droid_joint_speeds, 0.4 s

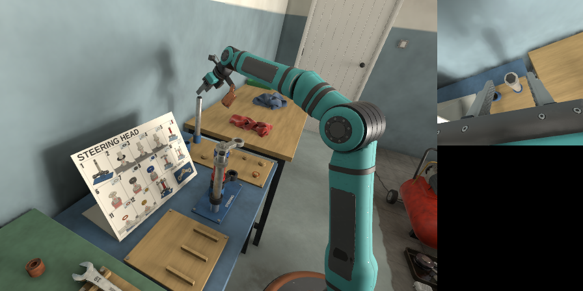R joints 9 17 73 19 55 150, 956 -75 298, 61 18 -77, 28 -96 0, 56. Camera 124 575 642, 61 -59 -52, -64 -76 11

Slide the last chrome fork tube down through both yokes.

[0.00, 0.00, 0.01, 0.00, -0.01, 0.00, 0.49]
